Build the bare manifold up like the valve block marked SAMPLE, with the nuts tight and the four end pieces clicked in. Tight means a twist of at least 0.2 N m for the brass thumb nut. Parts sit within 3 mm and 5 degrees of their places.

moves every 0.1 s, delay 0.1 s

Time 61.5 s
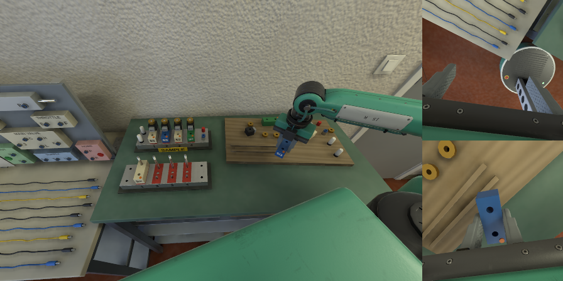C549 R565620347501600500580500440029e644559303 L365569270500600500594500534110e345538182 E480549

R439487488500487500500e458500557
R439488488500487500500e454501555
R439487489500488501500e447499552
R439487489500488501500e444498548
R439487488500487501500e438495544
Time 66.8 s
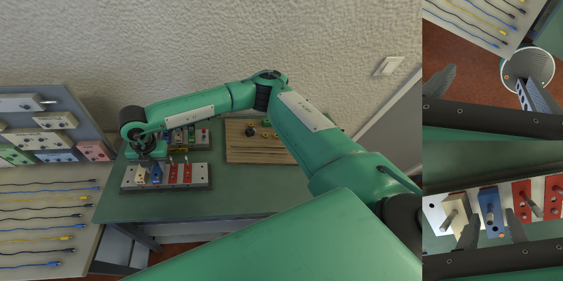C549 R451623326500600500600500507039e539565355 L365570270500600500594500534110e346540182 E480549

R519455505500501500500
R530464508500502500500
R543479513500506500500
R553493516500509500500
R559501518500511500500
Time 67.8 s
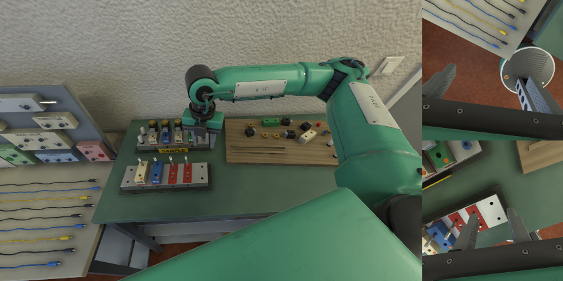C549 R495606340499600500598501479044e588556352 L365571270500600500594500534110e345540182 E480549

R563505518500513499500e561502468
R562505518500513499500
R561505518500514499500
R561505518500514499500
R562505519501513499500
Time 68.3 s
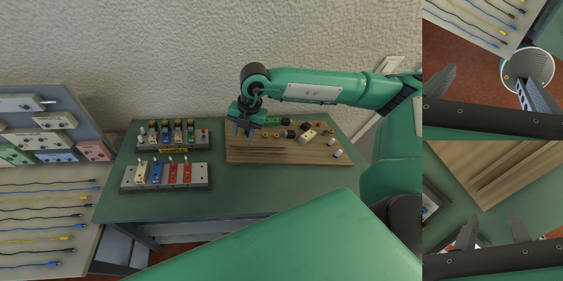C549 R525608349499600500590501457044e620558333 L365570270500600500594500534110e345540182 E480549

R562505519501513499500
R561505519500514500500
R561504519500514500500
R561505518500513499500
R561505518500513499500
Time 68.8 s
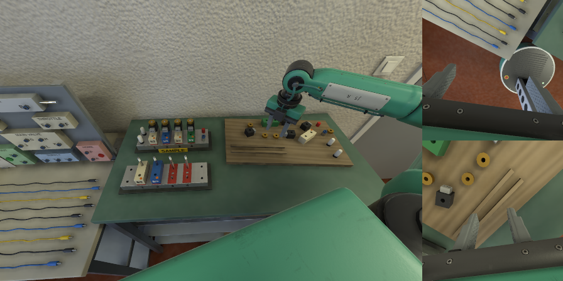C549 R562612361499600500575501434044e640558310 L365570270500600500594500534110e345540182 E480549

R561505519500513500500
R560505519500511500500
R556509517501507499500
R549514514501504499500
R533519510
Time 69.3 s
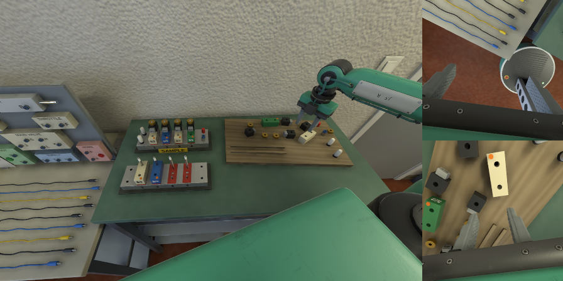C549 R594616371499600500560500420044e648557295 L365570270500600500594500534110e345540182 E480549

R517520505
R505512501
hold
R499499499500500500500
R500499499
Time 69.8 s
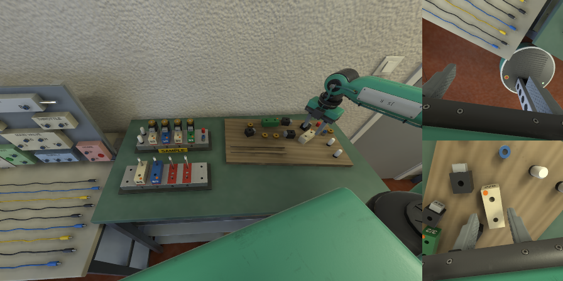C549 R604623374500600500559500419044e649557293 L365570270500600500594500534110e345540182 E480549

R500500499
R501505498
R501510498
R501516498500501500500
R500520498
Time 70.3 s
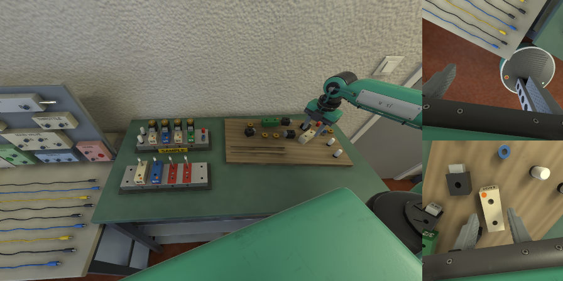C549 R604626374500600500558500419044e649557293 L365570270500600500594500534110e345540182 E480549

R500517499
R500512499
hold
R500501499
hold
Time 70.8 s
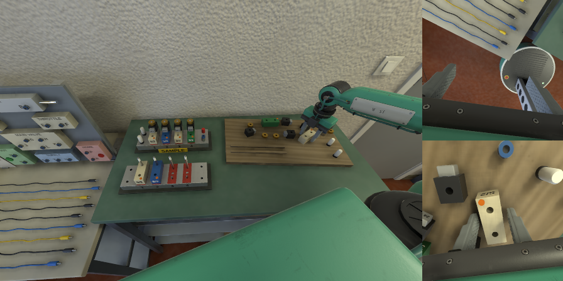C549 R604634374500600500558500418044e648558294 L365570270500600500594500534110e345540182 E480549

R500499499500500500460
R500499499500500500460
R500499500500500500460
R500499500500500500490
R500499499500500500490
R500499499500500500490
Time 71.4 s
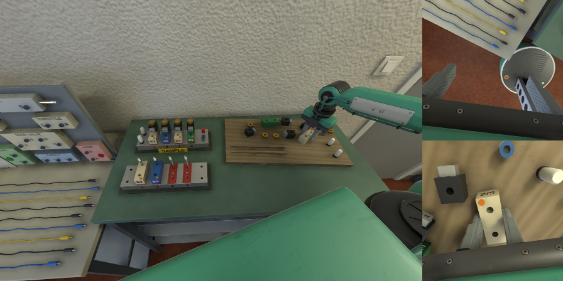C549 R604634374500600500558500418029e648558295 L365570270500600500594500534110e345540182 E480549

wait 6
R499498498
hold
hold
hold
R500489499
R497477499
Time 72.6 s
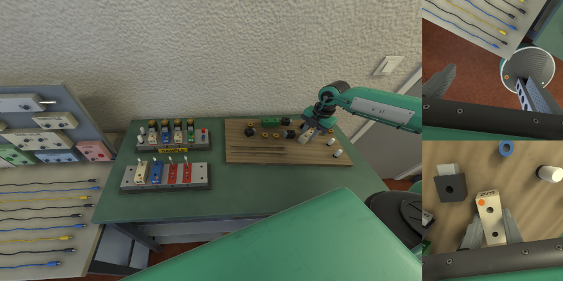C549 R604633374500600500558500418029e648558294 L365570270500600500594500534110e345540182 E480549

R489465495
R477458491500501500500
R462461486500507500500
R450469483500514500500
R443478481500523499500
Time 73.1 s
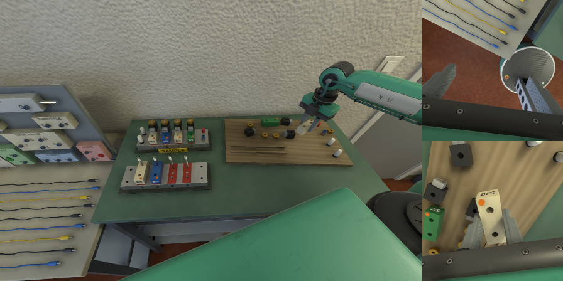C549 R591615370500600500552500414029e648557295 L365570270500600500594500534110e345540182 E480549

R440486479501530500500e486500529 Le500500500
R439492478501533500500e483499533
R439493479501533500500e479499538
R439495478500533500500e474500542
R439495479500534501500e469499543
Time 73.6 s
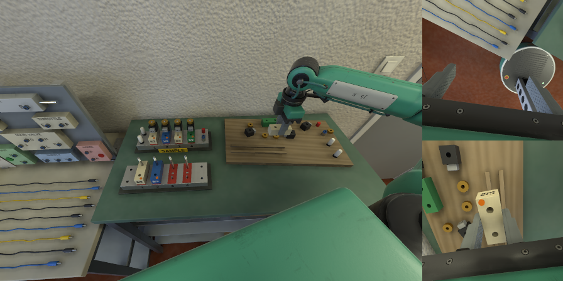C549 R558609359501600500498500400029e640558310 L365570270500600500594500534110e345540182 E480549

R439496479500534501500e464500544
R439495479501533501500e458499545
R439495478501533500500e453496543
R439495479500534501500
R439495479500534501500
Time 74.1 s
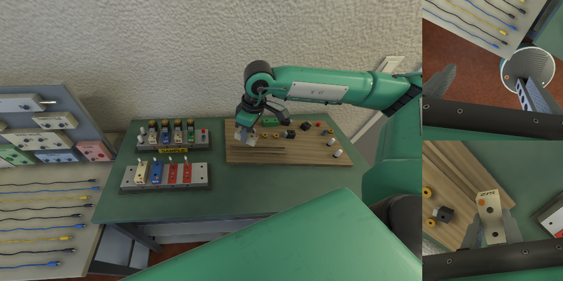C549 R525607347501600500440500420029e620556334 L365570270500600500594500534110e345540182 E480549

R439495479500534501500
R439495479500534500500
R439495479500533500500e434494527
R439495479500531501500e433492520
R440497479501528501500
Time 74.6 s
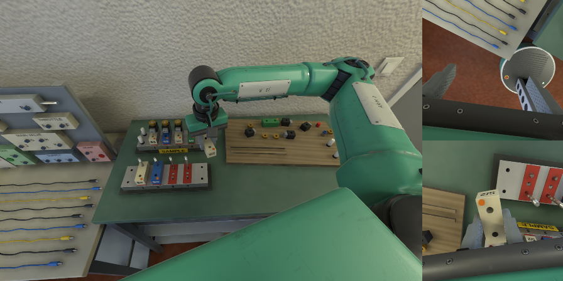C549 R491606336501600498405500470029e586556352 L365572270500600500594500534110e345541182 E480549

R444499480500519501500
R450499483500510501500
R463504487
R477506491
R490504496
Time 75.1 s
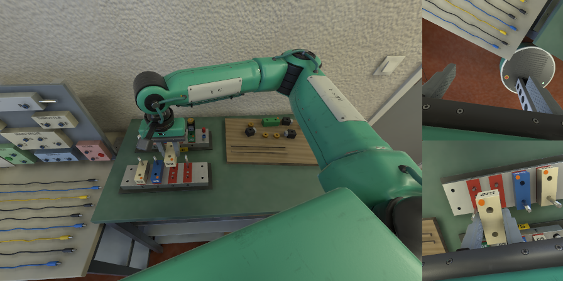C549 R465605327501600498400501494029e555553357 L365570270500600500594500534110e346539182 E480549

hold
hold
hold
R501499499
hold
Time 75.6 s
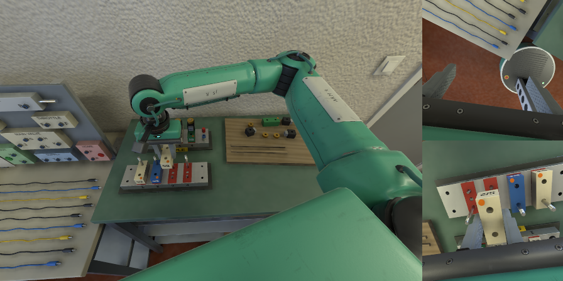C549 R463606327500600498400500494029e552554357 L365570270500600500594500534110e345539182 E480549

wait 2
R502499499
hold
R502499500
hold
R502501499
R501505498501500501500
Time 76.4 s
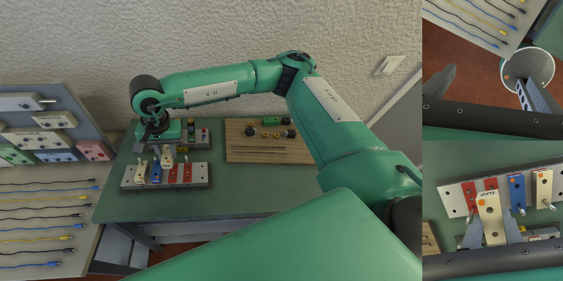C549 R464606327500600498400500494029e552554357 L365570270500600500594500534110e345539182 E480549

R501508498
R501508498
R501506499
hold
hold
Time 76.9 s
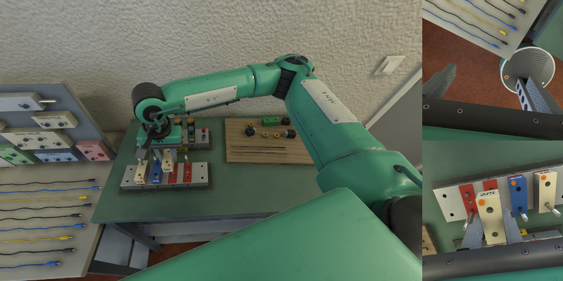C549 R464610326500600499400500494029e552556357 L365570270500600500594500534110e345539182 E480549

hold
R502506499
R501515499
R501523499
R501527499
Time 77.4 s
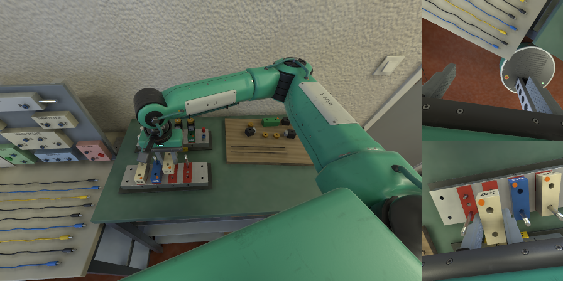C549 R463614326500600499400499494029e552558357 L365570270500600500594500534110e345539182 E480549

R501524499
R501518499501500501500
R501513499
R501510499
R501506499
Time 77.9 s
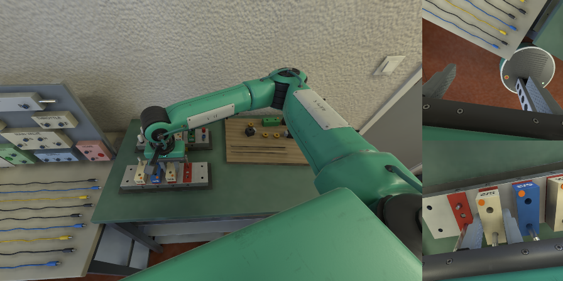C549 R463625326499600500400499494029e552564357 L365570270500600500594500534110e345539182 E480549

R501502499500500500510
hold
hold
hold
hold
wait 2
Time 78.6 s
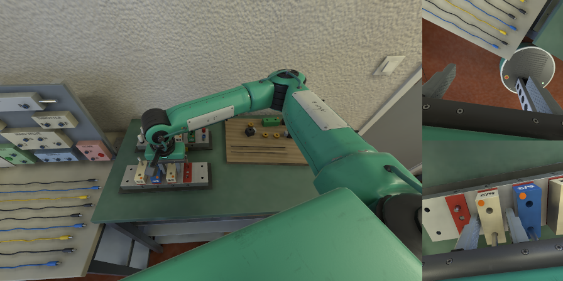C549 R463627326499600500400499494039e552565356 L365570270500600500594500534110e345539182 E480549

R502489499
R502477499e501486501
R502463501e501478501
R505453502500500500505e504473501 Le500498502
R512450507500498500500
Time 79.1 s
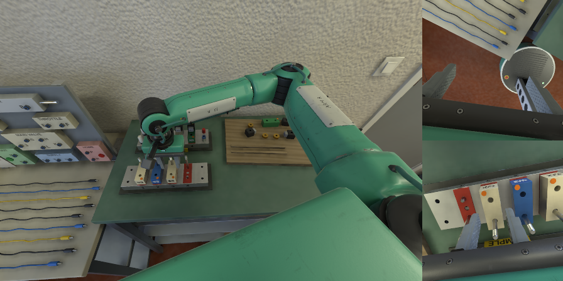C549 R464616327499600500400499494039e552561357 L365571270500600500594500534110e345540182 E480549

R520455512500496500500
R529470518500492500500
R537487523500487499500
R545501528499481499500
R550509532499476499500
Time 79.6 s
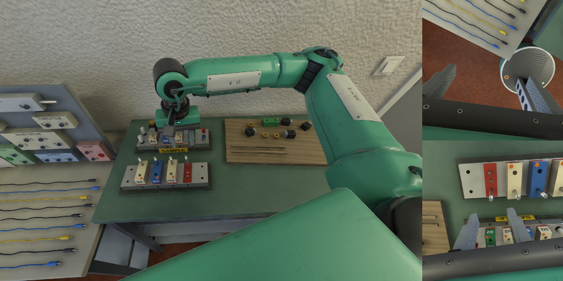C549 R475600334499600500402499482044e567551356 L365570270500600500594500534110e345540182 E480549

R552512533500475500500
R553512533500474500500
R553512533500474500500e550507481
R553511534500474499500e547505480
R553511535500474499500e543504478
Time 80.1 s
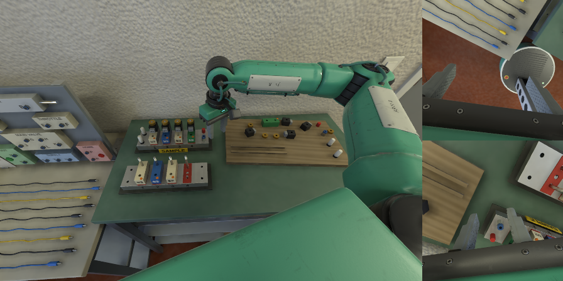C549 R505607354499600499423499436044e596557348 L365571270500600500594500534110e345541182 E480549

R553512534500474500500e541505476
R553512534500474500500e537504476
R553512534500473500500
R552511534501473500500
R552511534501474500500
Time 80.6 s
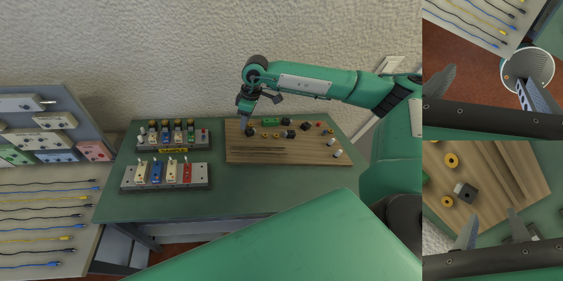C549 R534613374500600499463499407044e617559336 L365570270500600500594500534110e345540182 E480549

R552511534500474500500
R551512533500475500500
R549513532500481500500
R544513528500489499500e507500493
R531514520501495499500
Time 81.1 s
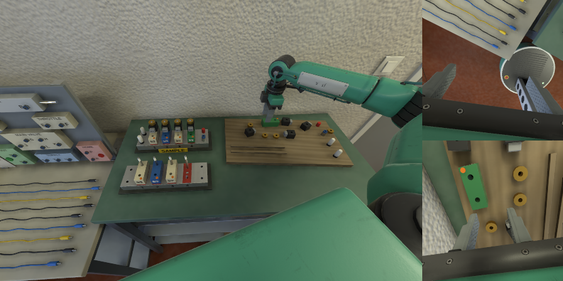C549 R559619390499600499501499400044e627561327 L365570270500600500594500534110e345540182 E480549

R519513512501498500500
R509509505
hold
hold
hold
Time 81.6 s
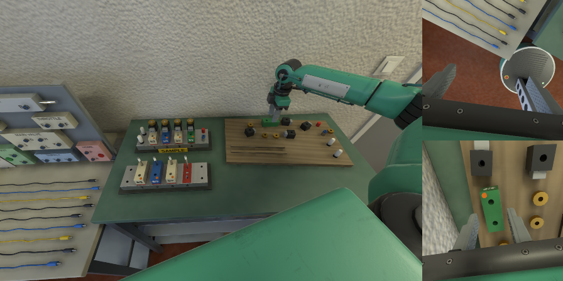C549 R569625397500600500506500400044e628562325 L365570270500600500594500534110e345540182 E480549

hold
hold
R499499500
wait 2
R500499499
hold
R500500499
R501507498
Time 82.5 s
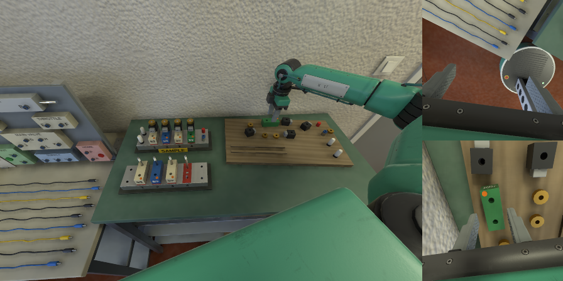C549 R568625397500600500506500400044e628562326 L365570270500600500594500534110e345540182 E480549

R501515498
R501519498
R501517498
R500509499
hold
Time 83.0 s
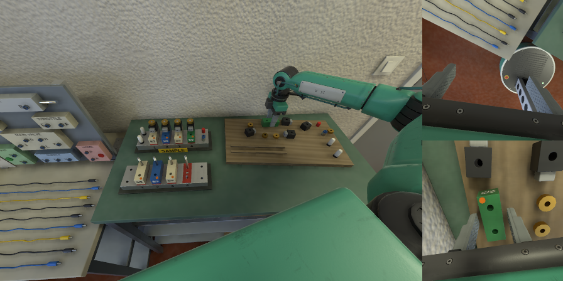C549 R569632397500600500506500400044e628564326 L365570270500600500594500534110e345540182 E480549

R500499499
R500499499500500500460
R501499499500500500460
R501499499500500500462
hold
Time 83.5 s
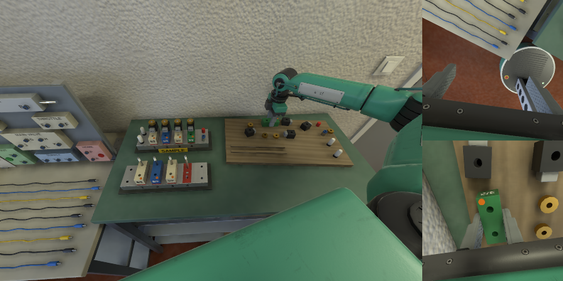C549 R569633397500600500506500400030e628564326 L365570270500600500594500534110e345540182 E480549

R500499499
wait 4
R499490498
R497479497
R489469491
R478464482500502500500
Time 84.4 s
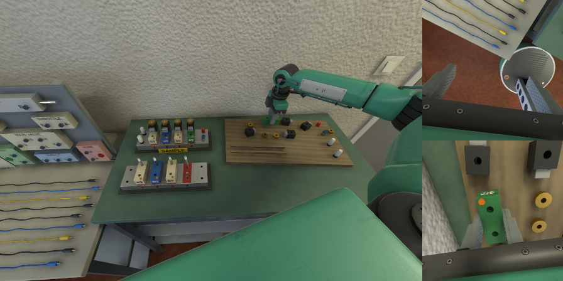C549 R567628396500600500506500400029e628563325 L365570270500600500594500534110e345540182 E480549

R466467473501510500500
R458473468501518500500e492491509
R454480465500525500500
R452485463499529500500
R451490462500530500500
